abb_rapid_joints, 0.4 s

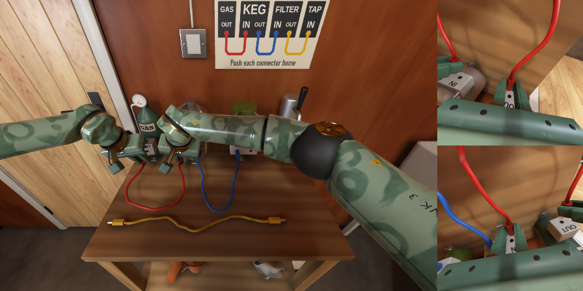R joints 100 -9 -96 61 -131 80 -126, 600 126 85, 41 16 -90, 0 98 18, 16. L joints 106 53 -103 99 -118 67 -146, 598 253 84, 40 -17 -90, -1 98 -19, 16. Torso joints 274. Base. Head 0 38. Camera 179 0 472, 79 0 -62, 0 -100 0
T_ROB_R: MoveAbsJ [99.8,-8.7,-95.9,61.0,-131.1,80.4,-126.0], vmax, fine, tool0;
T_ROB_R: g_MoveTo 16.4;
T_ROB_L: MoveAbsJ [105.6,52.5,-103.0,98.8,-117.9,67.4,-145.9], vmax, fine, tool0;
T_ROB_L: g_MoveTo 16.4;
Set_torso [274.1];
Set_base [0.0,0.0,0.0];
Set_head [0.0,37.9];

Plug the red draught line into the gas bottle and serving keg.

T_ROB_R: MoveAbsJ [99.6,-8.6,-95.8,59.7,-130.5,79.8,-127.5], vmax, fine, tool0;
T_ROB_R: g_MoveTo 0.4;
T_ROB_L: MoveAbsJ [105.3,52.2,-102.8,96.8,-117.0,66.9,-147.7], vmax, fine, tool0;
T_ROB_L: g_MoveTo 0.4;
Set_base [-0.2,0.0,0.0];
